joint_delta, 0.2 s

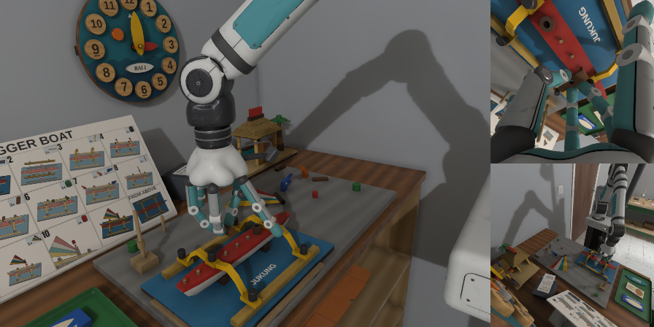R joints -29 23 107 0 49 -62, 507 244 131, 0 0 -100, -2 100 0, 15, tips 0 -15 147, 99 -32 141, 9 13 147, -9 12 146, -93 -30 143. Torso joints 660. Base. Camera 119 589 432, 64 -69 -35, -75 -66 -6

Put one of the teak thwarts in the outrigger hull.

R483504518500477523485t500507497i503499497m501496499r501494498l500500500
